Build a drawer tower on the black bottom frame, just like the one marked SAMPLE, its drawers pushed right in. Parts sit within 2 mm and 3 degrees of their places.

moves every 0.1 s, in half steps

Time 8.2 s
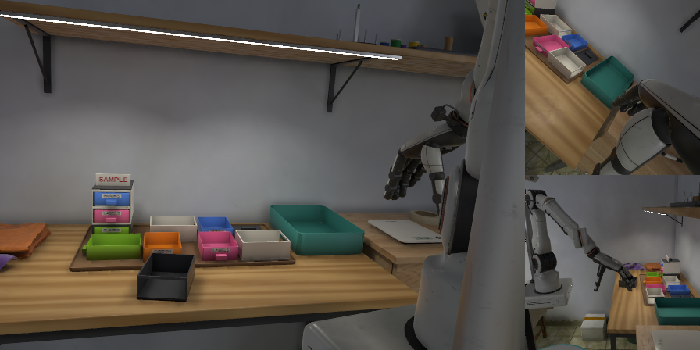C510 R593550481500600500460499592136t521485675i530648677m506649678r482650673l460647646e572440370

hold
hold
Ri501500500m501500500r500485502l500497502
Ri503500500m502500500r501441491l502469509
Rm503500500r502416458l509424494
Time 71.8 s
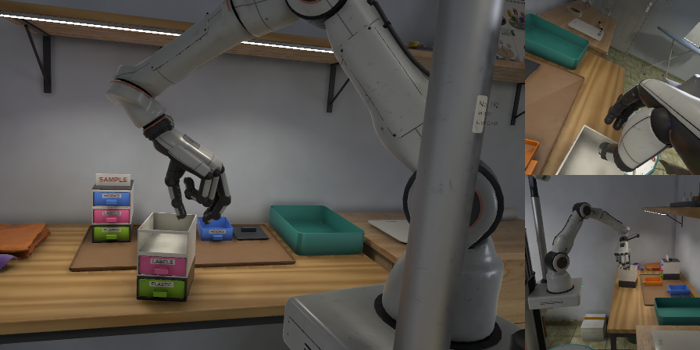C510 R467562471496599514600503503041t521535676i533597678m509597677r487555589l469556580e520458411

R510496578504494499500t500482500i500518500m500518500l501500502
R514502593506492498500t501482500i500518500m500518500l500500502
R515504597506490500500t500482500i500517500m500518500r500501502l500500502
R513508598506488500500t500484500i500516500m500516500l500500502
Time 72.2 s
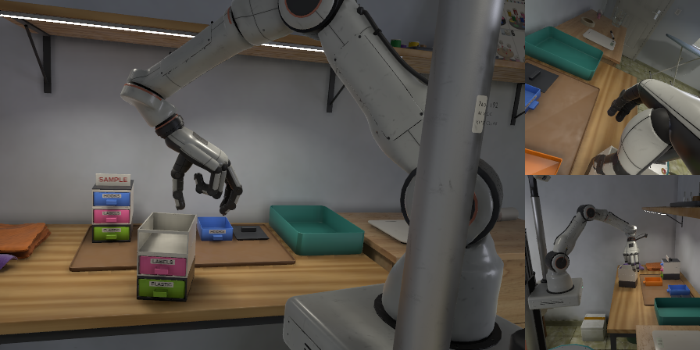C510 R469562490496599516600502508087t521512676i534620678m509620678r486556592l469556583e518462418

R512512596508488500500t500491500i500510500r500501502
R512520596510486499500
R511526592511486501500
R510534593511486501500
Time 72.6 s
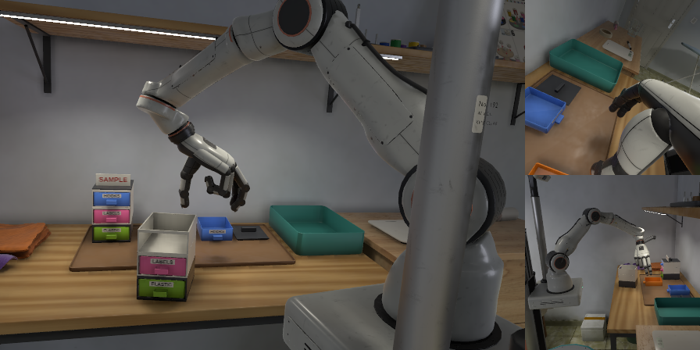C510 R471566512495598520598501518106t521503676i534630678m509630677r486557594l469556584e517468426

R508538593508488500500
R505540592506492500500
R505540592
R504542588
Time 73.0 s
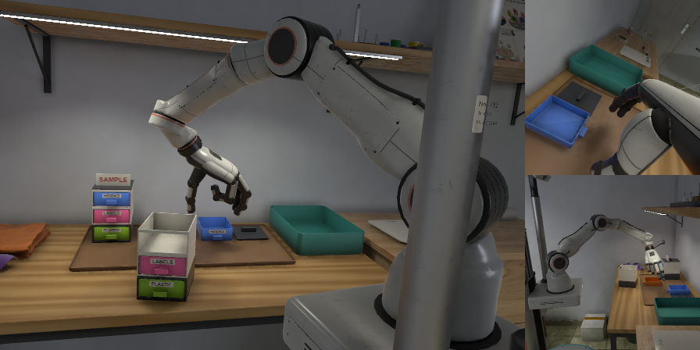C510 R472574530495597523597500524106t521503676i534630678m509630677r486557594l469556584e514479437

R503542584
R503540576
R502536562
R502530539
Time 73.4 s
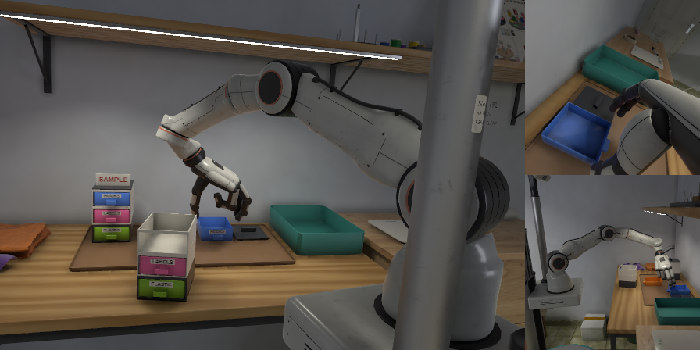C510 R473584549495597523597500524106t521503676i534630678m509630677r486557594l469556584e511496447

R501520520
R500508508
hold
hold
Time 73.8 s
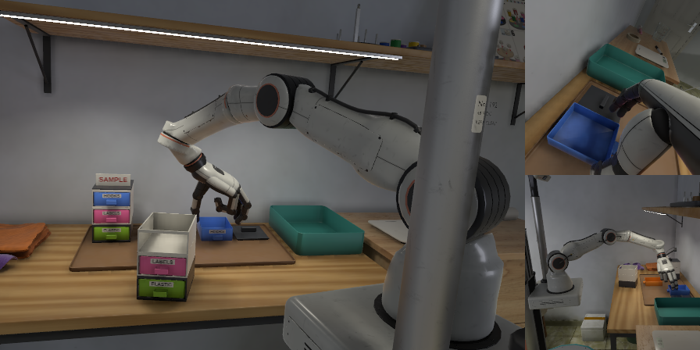C510 R473587552494597523597500524106t521503676i534630678m509630677r486557594l469556584e511500449

hold
R503510497
R503522497
R503530497
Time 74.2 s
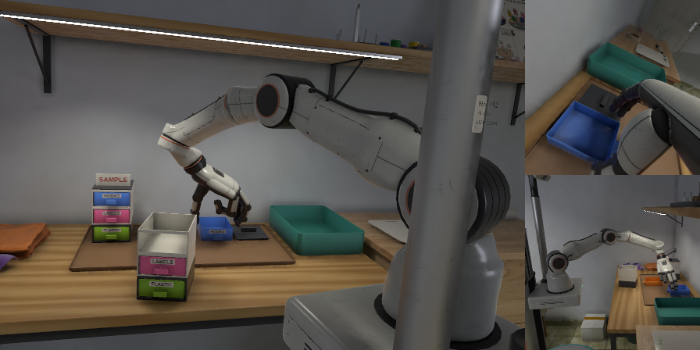C510 R473590551494597524597500524106t521503676i534630678m509630677r486557594l469556584e511500449

R501528498
R503524497
R504518499
R502508499
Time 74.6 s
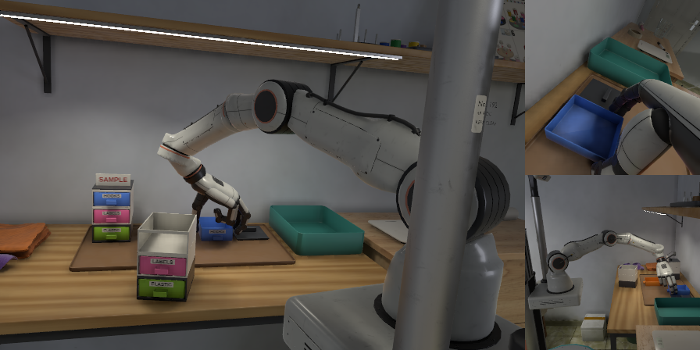C510 R473595551494597524597500524106t521503676i534630678m509630677r486557594l469556584e510503449

hold
hold
hold
Rt500507500i500494500m500494500
Rt500513500i500488500m500489500
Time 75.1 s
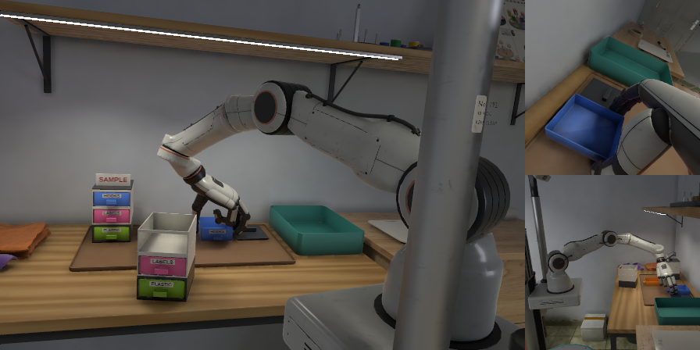C510 R473596551494597524597500524104t521504676i534629678m509629678r486557594l469556584e510503449

Rt500513500i500487500m500488500
Rt500503500i500499500m500499500
Rt501515500i499495500m500497500r500501497l501500498
Rt501527499i499490500m500491499r500500496l501501496
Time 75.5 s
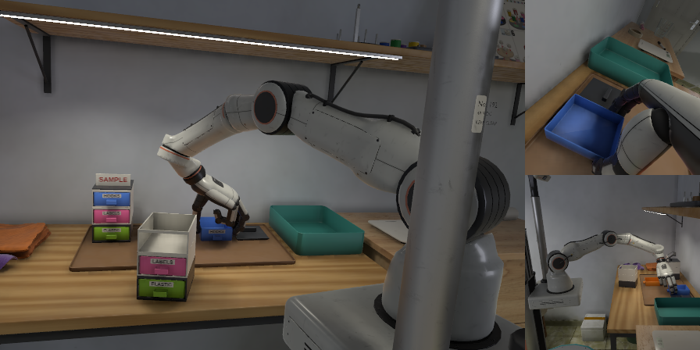C510 R473596551494597524597500524092t521510676i534623678m509623678r486557593l469556584e510503449

Rt502532498i499486500m500487499r500500496
Rt502530497i499485500m500486498r500500496l501501496
R504490499t502531497i499482500m500484498r500500496l501501497
R504478499i499482499r500501496l501501497
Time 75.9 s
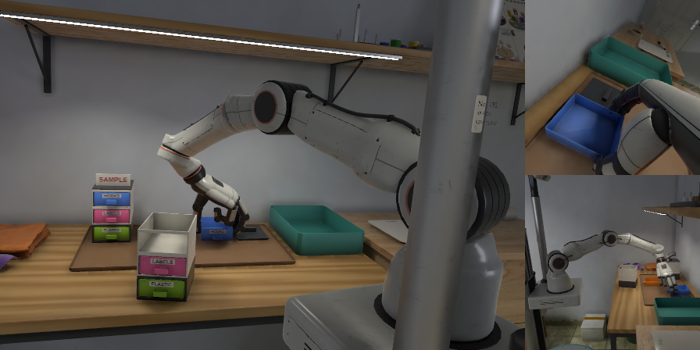C510 R473596551494597524597500524090t521512677i534624678m509624678r486557588l470557579e510503449

R502460499r500501496l500501497
R502448499
R502444499r499501496l500501497
R502446499
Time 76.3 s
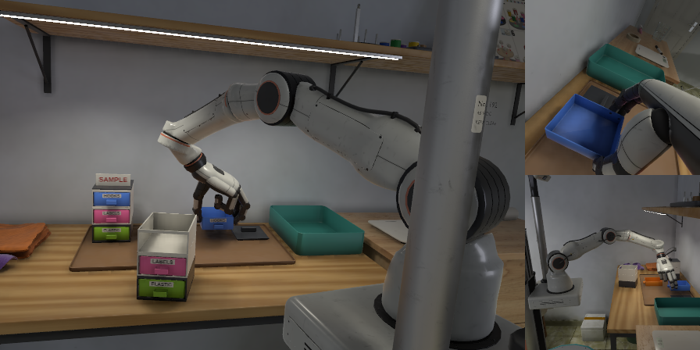C510 R473587551494597524597500524090t521512677i534623678m509623678r486558584l470558576e511498448

R502462499r499501497l500501497
R502482499
R503496497r500502498
hold
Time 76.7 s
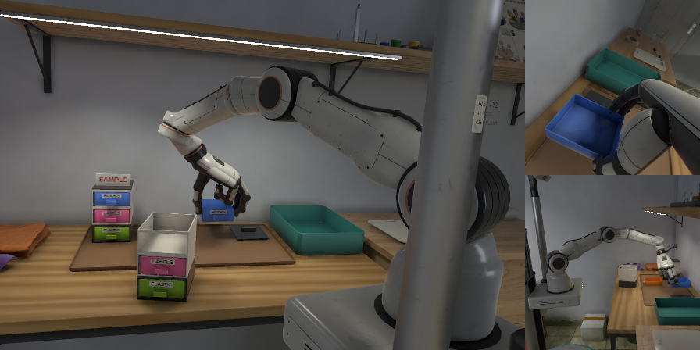C510 R473581551494597524597500524090t521512677i534623678m509623678r486558580l469560573e512496448

hold
R503480479
R505462455
R504444435
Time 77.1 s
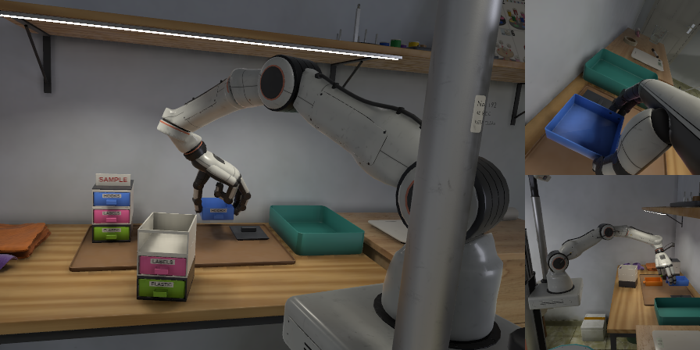C510 R473577547494597524597500524090t521512677i534623678m509623678r486560580l469560572e513489444

R505440424
R503436417
R505438414
R500446411
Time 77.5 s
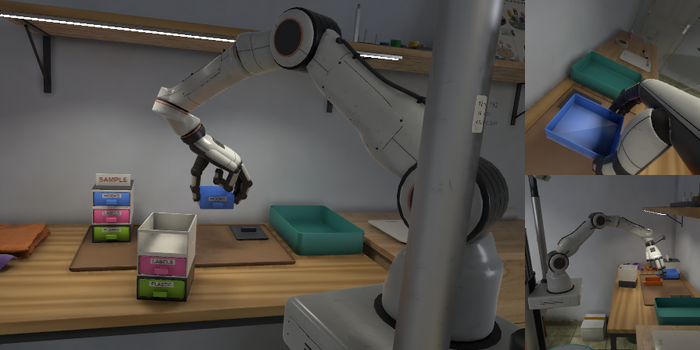C510 R473564529493597525597501524090t521512677i534623678m509623678r486560580l469560572e517472433

R497454408497502497500
R491464403495504497500
R488472398
R486478398496502499500
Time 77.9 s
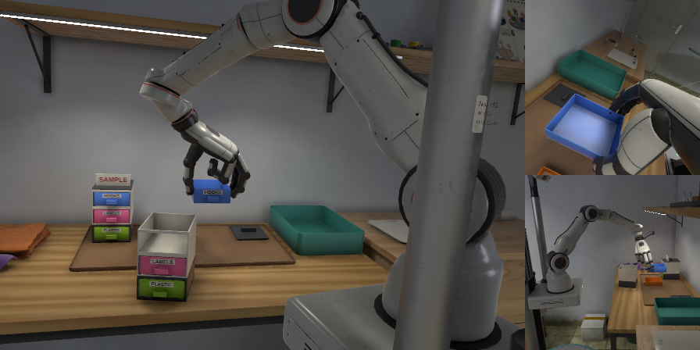C510 R471557508494597524597500523090t521512677i534623678m509623678r486560580l469560572e521462421

R484478399495504497500
R484478397495504497500
R484480397496502499500
R486480398494502500500
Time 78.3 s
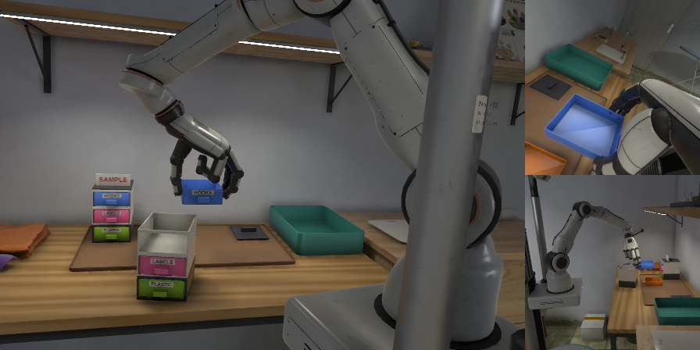C510 R467552486495597522598500521090t521512677i534623678m509623678r486560580l469560572e523456411

R486480398494504500500
R484480397496504499500
R484478397496504499500t503532496r499502499
R486478396
